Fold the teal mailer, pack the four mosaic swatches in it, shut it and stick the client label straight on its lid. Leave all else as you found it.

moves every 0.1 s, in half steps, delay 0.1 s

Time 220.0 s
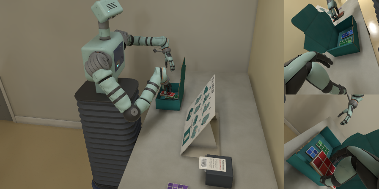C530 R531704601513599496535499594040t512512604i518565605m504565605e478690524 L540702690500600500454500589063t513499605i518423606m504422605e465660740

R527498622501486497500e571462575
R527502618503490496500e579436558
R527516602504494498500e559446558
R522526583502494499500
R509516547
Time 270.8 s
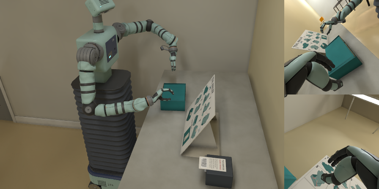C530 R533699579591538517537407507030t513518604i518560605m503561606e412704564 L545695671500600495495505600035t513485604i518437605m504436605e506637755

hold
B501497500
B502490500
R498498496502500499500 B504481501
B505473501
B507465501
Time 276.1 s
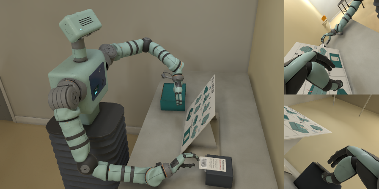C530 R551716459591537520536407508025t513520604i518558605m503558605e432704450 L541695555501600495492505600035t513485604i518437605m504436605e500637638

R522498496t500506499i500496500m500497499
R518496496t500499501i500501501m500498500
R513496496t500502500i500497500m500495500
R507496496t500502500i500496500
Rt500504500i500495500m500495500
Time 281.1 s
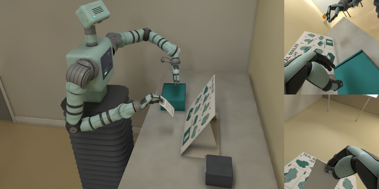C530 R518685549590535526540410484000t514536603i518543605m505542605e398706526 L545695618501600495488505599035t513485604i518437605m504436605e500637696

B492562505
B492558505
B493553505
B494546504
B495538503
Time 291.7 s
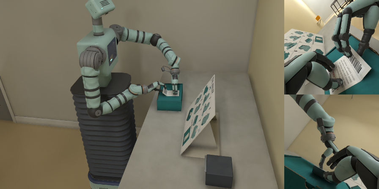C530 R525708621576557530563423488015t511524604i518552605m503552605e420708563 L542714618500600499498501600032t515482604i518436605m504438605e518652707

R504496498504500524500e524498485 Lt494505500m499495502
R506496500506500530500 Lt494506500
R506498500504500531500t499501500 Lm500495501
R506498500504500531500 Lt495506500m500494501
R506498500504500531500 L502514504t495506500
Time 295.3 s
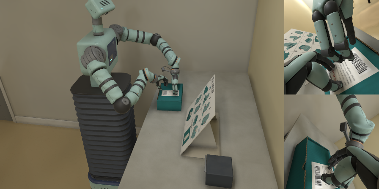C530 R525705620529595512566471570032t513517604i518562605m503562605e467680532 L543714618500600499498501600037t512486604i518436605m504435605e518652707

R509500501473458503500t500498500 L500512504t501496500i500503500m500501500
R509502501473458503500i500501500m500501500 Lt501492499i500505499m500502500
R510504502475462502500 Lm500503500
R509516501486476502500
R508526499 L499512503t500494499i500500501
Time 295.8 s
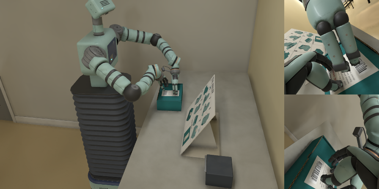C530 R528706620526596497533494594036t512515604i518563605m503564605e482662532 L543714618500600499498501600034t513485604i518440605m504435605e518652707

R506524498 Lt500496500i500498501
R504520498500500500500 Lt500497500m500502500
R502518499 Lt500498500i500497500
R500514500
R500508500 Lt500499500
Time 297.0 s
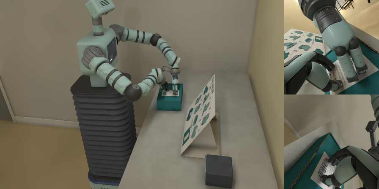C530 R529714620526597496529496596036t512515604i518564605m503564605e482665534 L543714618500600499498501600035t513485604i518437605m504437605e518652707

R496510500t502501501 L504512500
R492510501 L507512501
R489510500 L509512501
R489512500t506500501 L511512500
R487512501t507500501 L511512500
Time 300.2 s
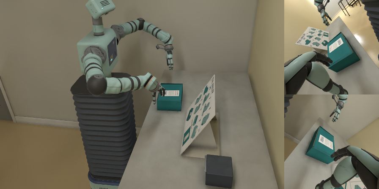C530 R515694566505600509555490583075t513496604i518583605m503583605e445634501 L540694679501600495485505599075t513504605i518417605m504417605e489633755

hold
hold
hold
hold
hold
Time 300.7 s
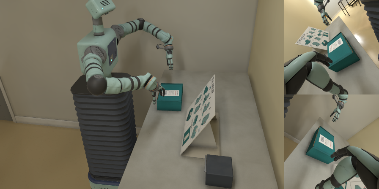C530 R515694566505600509555490583075t513496604i518583606m503583605e445634501 L540694680501600495485505599075t513504605i518417606m504417605e489633755

hold
hold
hold
hold
hold
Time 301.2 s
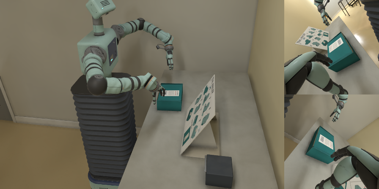C530 R515694566505600509555490583075t513496604i518583606m503583605e445634501 L540694680501600495485505599075t513504605i518417606m504417605e489633755

hold
hold
hold
hold
hold
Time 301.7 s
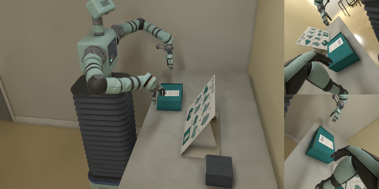C530 R515694566505600509555490583075t513496604i518583606m503583605e445634501 L540694680501600495485505599075t513504605i518417606m504417605e489633755

done
